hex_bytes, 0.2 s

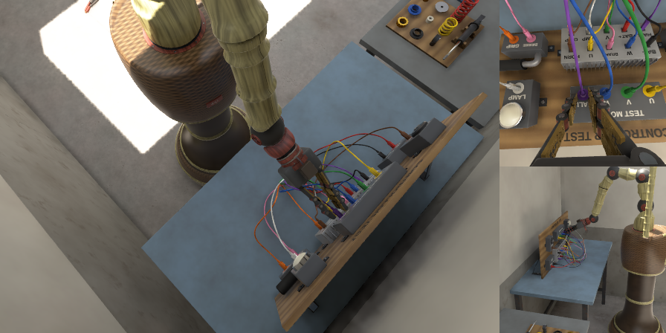R 192 783 106, 63 48 -61, 70 -1 71, 24. Base. Camera 1046, -4 96 27, 100 4 0

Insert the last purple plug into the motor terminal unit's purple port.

8357FE703800800800D25800800800
